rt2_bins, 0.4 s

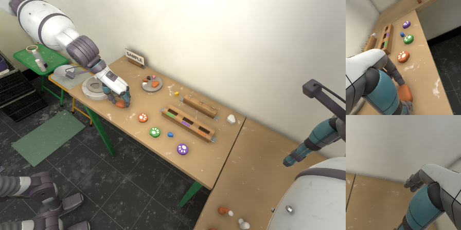R 894 -395 266, 0 0 -100, 100 1 0, 119, tips 21 -14 152, 30 130 154, 6 130 155. L 558 156 24, 0 0 -100, -68 73 0, 24, tips 22 -27 153, 22 -89 155, 9 -55 86. Base. Camera 487 -366 610, 35 48 -80, 87 -49 8

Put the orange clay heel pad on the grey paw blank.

0 128 128 128 128 128 128 0 128 128 128 128 128 128 128 128 128 128 128 136 128 128 128 236 128 128 128 128 128 128 128 128 124 128 128 128
